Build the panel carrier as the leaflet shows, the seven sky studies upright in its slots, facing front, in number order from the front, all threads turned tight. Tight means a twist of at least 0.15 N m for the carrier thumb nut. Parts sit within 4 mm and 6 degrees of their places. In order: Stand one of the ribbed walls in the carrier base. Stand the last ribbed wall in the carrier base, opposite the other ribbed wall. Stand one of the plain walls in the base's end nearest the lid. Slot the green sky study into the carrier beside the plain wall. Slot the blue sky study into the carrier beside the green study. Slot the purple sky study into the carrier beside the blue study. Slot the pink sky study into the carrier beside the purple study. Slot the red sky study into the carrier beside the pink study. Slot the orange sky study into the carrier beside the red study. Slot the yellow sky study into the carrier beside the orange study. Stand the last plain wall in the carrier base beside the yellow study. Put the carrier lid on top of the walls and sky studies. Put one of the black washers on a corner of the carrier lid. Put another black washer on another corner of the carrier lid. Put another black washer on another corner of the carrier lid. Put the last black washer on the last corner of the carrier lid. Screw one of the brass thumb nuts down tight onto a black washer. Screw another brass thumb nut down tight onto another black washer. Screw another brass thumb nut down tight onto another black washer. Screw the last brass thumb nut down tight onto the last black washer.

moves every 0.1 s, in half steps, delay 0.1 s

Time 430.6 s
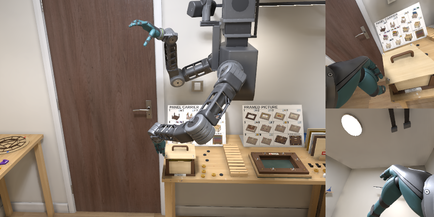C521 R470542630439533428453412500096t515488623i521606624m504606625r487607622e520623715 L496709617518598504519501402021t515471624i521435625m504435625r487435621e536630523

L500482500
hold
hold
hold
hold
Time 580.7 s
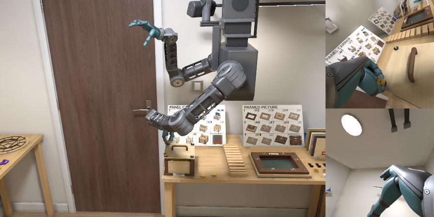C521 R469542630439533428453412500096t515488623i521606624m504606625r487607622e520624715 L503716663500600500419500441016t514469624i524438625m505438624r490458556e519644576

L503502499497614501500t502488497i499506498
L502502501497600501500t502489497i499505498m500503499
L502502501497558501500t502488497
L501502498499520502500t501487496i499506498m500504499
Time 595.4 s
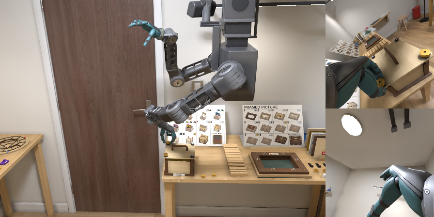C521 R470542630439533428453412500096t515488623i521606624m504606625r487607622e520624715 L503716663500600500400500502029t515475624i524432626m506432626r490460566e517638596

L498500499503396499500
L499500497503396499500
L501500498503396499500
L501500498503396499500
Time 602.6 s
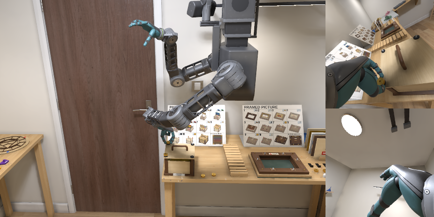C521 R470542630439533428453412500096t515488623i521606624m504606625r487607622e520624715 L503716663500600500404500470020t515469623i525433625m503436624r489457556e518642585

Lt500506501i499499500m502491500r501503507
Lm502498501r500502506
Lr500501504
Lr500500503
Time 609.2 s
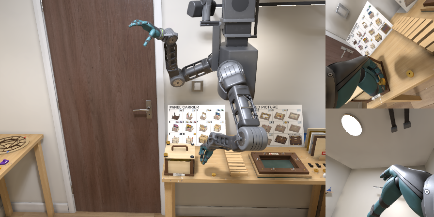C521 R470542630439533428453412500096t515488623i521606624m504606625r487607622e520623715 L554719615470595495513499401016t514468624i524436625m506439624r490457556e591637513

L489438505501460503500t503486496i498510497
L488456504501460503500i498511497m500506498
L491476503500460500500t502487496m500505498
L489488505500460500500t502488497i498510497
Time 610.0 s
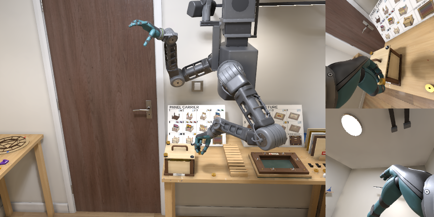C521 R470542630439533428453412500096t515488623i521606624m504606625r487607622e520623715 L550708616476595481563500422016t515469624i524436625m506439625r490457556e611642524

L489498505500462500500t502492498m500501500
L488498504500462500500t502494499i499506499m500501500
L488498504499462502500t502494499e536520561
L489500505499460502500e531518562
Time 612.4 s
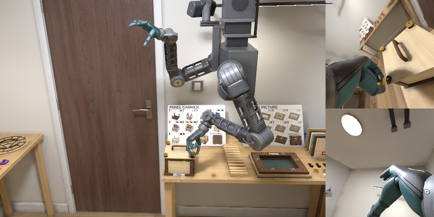C521 R470542630439533428453412500096t515488623i521606624m504606625r487607622e520624715 L541711618506595469598500521017t515470625i524436626m506440625r490459561e614662562

L495490511483500503500t501496499
L494494516481500504500i500503499
L494500516481500504500
L494504513479500505500i499504499
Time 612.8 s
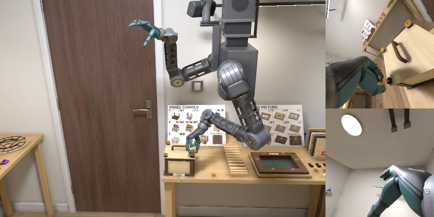C521 R470542630439533428453412500096t515488623i521606624m504606625r487607622e520624715 L540710620504591459598505520017t516470625i524436626m506440625r490459562e612664567

L494506513481500504500t500495499
L497508508489500502500r500500499
hold
L500502500
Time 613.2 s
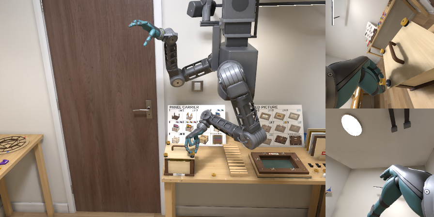C521 R470542630439533428453412500096t515488623i521606624m504606625r487607622e520624715 L539711622502586449598509520017t515470625i524436626m506440625r490459561e609666573

hold
hold
L500502500
L500504500
L500506500
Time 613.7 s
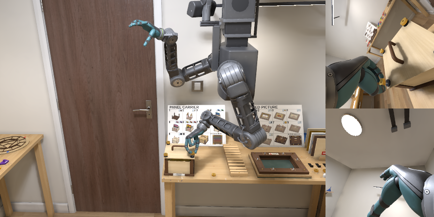C521 R470542630439533428453412500096t515488623i521606624m504606625r487607622e520624715 L539712622502586450598509519017t515470625i524436626m506439625r490459561e609666573

L500508500
L500510500
L500500500
hold
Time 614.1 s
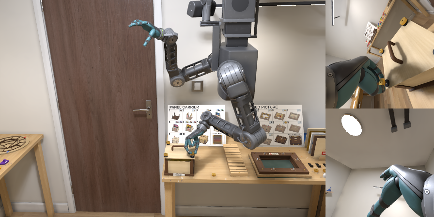C521 R470542630439533428453412500096t515488623i521606624m504606625r487607622e520624715 L539712622502586450598509519017t514470625i523436626m506439624r490459561e609666573

hold
hold
hold
hold
L501496498
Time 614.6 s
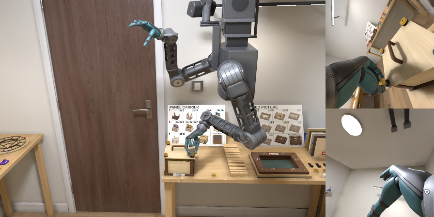C521 R470542630439533428453412500096t515488623i521606624m504606625r487607622e520624715 L539712622502586450598509519017t514470625i523436626m506439624r490459561e609666573

L501492498t502496499
L500490500
L500492500
L500494500
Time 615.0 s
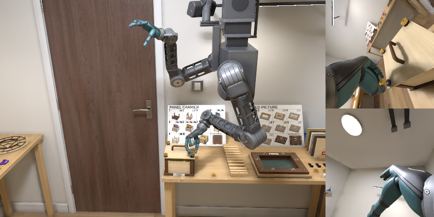C521 R470542630439533428453412500096t515488623i521606624m504606625r487607622e520624715 L539711621502586450598509520017t515470625i523436626m506440624r490459561e609665573

L501498498
L503500492511500498500
L507502483523500494500
L511504476529500493500
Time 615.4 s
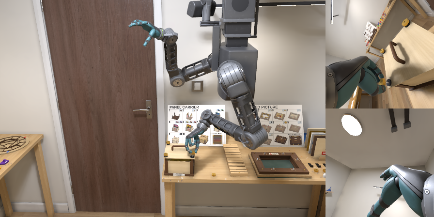C521 R470542630439533428453412500096t515488623i521606624m504606625r487607622e520624715 L540711621503589455598507520017t515470625i523436626m506440624r490459561e610665571

L511504481528500495500
L505502489517500497500
hold
Lt501495499m500500501
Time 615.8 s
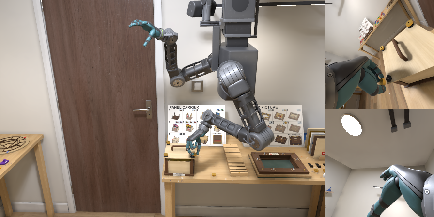C521 R470542630439533428453412500096t515488623i521606624m504606625r487607622e520624715 L542711618506595469598500520017t515470625i523436626m506440624r490459561e614662563

L500500500
hold
hold
L495498511488500504500t500497499i500503499m500500499
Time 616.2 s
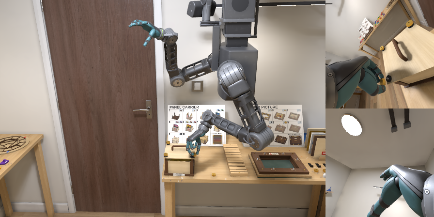C521 R470542630439533428453412500096t515488623i521606624m504606625r487607622e520624715 L542712618506595469598500520017t515470625i523436626m506440625r490459561e614662563

L491494520474500507500r500500501
L489496524472500505500t500498500m500499500r500500502
L490502518478500504500t501496499m500501500
L494506508486500503500t501495499i499504499
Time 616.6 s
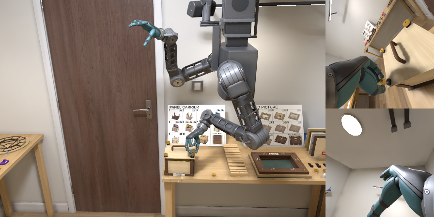C521 R470542630439533428453412500096t515488623i521606624m504606625r487607622e520624715 L539711621503588453598508520018t515470625i524436625m506439625r490459562e610665572

Lr500500499
L501502498
L501502498
hold
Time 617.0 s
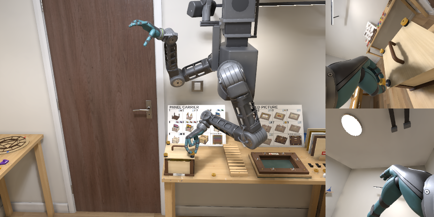C521 R470542630439533428453412500096t515488623i521606624m504606625r487607622e520624715 L539712621502587451598509519017t515470625i524436625m506440625r490459561e610665573

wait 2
L500502500
L498504499
L498508499
L498510499
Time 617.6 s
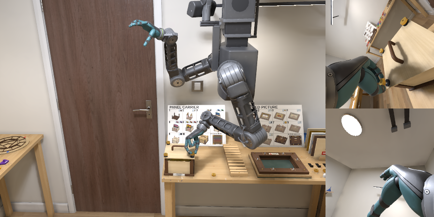C521 R470542630439533428453412500096t515488623i521606624m504606625r487607622e520624715 L539712621502587451598509519017t515470625i524436625m506440625r490459561e610665573

L500500500
hold
hold
hold
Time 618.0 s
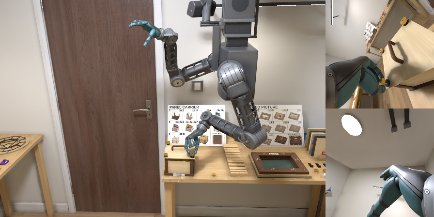C521 R470542630439533428453412500096t515488623i521606624m504606625r487607622e520624715 L539712621502587451598509519017t515470624i524436625m506440625r490459561e610665573

hold
hold
L500496500
L500492500
L502490501
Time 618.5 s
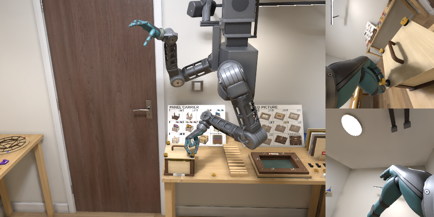C521 R470542630439533428453412500096t515488623i521606624m504606625r487607622e520624715 L539712621502587451598509519017t515470624i524436625m506440625r490459561e610665573

L502492501
L500494500
hold
hold
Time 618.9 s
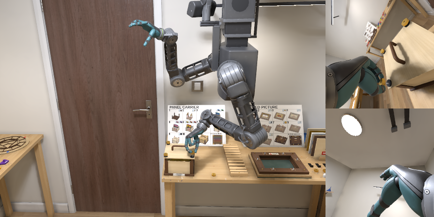C521 R470542630439533428453412500096t515488623i521606624m504606625r487607622e520624715 L539710621502587451598508519017t515470624i524436625m506440625r490459561e610665573

hold
L487500508496500502500
L476500518492500504500
L470500523489500505500
L471502522489500505500
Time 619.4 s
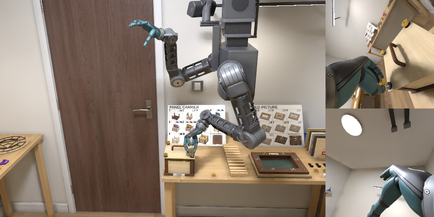C521 R470542630439533428453412500096t515488623i521606624m504606625r487607622e520624715 L537710623501586448598511519017t515470624i524436625m506440625r490459561e608666575

L472504520492500504500
L475508519492500504500
L484518513
L494524506
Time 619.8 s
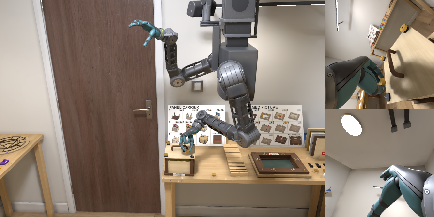C521 R470542630439533428453412500096t515488623i521606624m504606625r487607622e520624715 L530712627498581442597516518017t515470624i524436625m506440625r490459561e602668583

L500518500
hold
hold
hold
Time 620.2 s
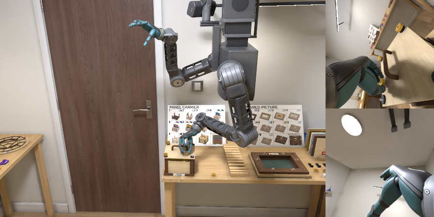C521 R470542630439533428453412500096t515488623i521606624m504606625r487607622e520624715 L530715628498581442597516518017t515470624i524436625m506440625r490459561e602668583

hold
L500502500
L500506500
L498508499
L497508501
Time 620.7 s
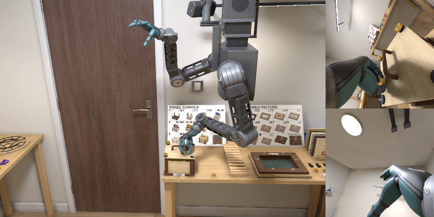C521 R470542630439533428453412500096t515488623i521606624m504606625r487607622e520624715 L530716627498581442597516518017t515470624i524436625m506440625r490459561e602668583

L499506502
L502504501
L500500500
hold
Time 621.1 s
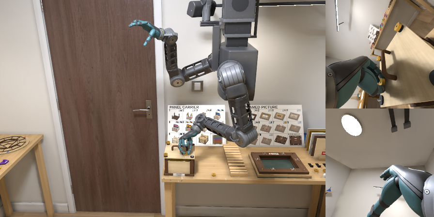C521 R470542630439533428453412500096t515488623i521606624m504606625r487607622e520623715 L530716628498581442597516518017t514470624i524436625m506440625r490459561e601668583

hold
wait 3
Lt501497500i500502500
L502500501t500499500i500501500
Lt500502500i500498500m500498500
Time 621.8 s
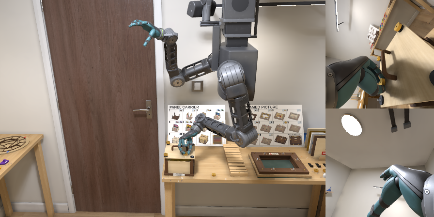C521 R470542630439533428453412500096t515488623i521606624m504606625r487607622e520624715 L529716628498581442597516518017t515470625i524436626m506440625r490459561e601668583

Lt500504500i500496500m500496500
Lt500507499i500493499m500491500r500500501
Lt501507500i500495500r500500503
Lt501506500i500498500r500501504
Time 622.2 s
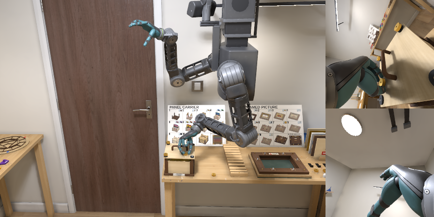C521 R470542630439533428453412500096t515488623i521606624m504606625r487607622e520624715 L530716628498581442597516518024t514473624i524432625m506436625r490459561e601668583

Lt501504500
hold
Lt502503500m500499500r500500501
hold
hold
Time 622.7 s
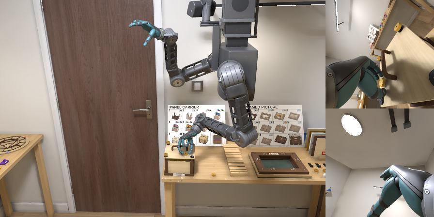C521 R470542630439533428453412500096t515488623i521606624m504606625r487607622e520624715 L530716628498581442597516518033t514478624i524430625m506430625r490460566e601668583

Lt502501501
hold
Lt502500501
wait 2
L499484497t501497500i500502500
L499470497504500501500t501491498i500505499m500503499r500500499
L499472497516500501500t501485496i499507498m500506498r500500497
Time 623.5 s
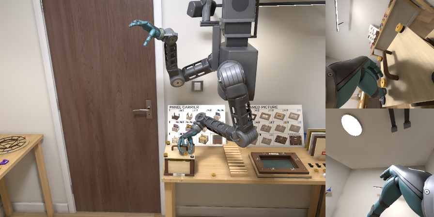C521 R470542630439533428453412500096t515488623i521606624m504606625r487607622e520624715 L530714628498582442597515518031t515476625i524431625m506430625r490460566e602668583

L501482496526498501500t500501500i500499500m500501501r500500501
L500490493532496500500r500500501
L499494494533498498500t499508502
L497494493532498500500
